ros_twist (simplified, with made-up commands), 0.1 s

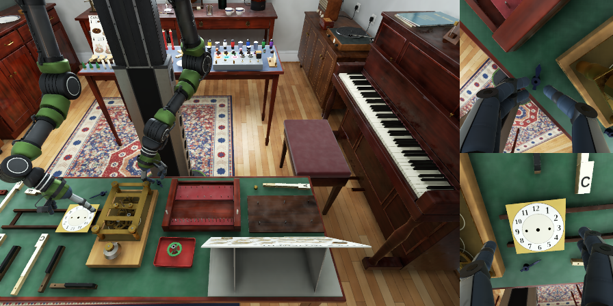R 489 -186 877, 0 0 -100, -2 -100 0, 126, tips 0 -75 145, 12 74 146, -12 74 147. L 318 83 844, -3 3 -100, 71 -71 -5, 22, tips 0 20 145, 12 -19 146, -12 -19 146. Base. Camera 980 401 1655, -71 0 -71, 1 100 -1

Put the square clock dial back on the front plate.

right_twist: {linear: {x: 0.003, y: 0.002, z: -0.020}, angular: {x: 0.01, y: 0.01, z: 0.03}}
right_gripper: {position: 0.126}
right_thumb: {thumb_x: 0.000, thumb_y: 0.000, thumb_z: 0.000}
right_index: {index_x: 0.000, index_y: 0.000, index_z: 0.000}
right_middle: {middle_x: 0.000, middle_y: 0.000, middle_z: 0.000}
left_twist: {linear: {x: 0.000, y: 0.000, z: 0.000}, angular: {x: 0.00, y: 0.00, z: 0.00}}
left_gripper: {position: 0.022}
left_thumb: {thumb_x: 0.000, thumb_y: 0.000, thumb_z: 0.000}
left_index: {index_x: 0.000, index_y: 0.000, index_z: 0.000}
left_middle: {middle_x: 0.000, middle_y: 0.000, middle_z: 0.000}
cmd_vel: {linear: {x: 0.000, y: 0.000}, angular: {z: 0.00}}
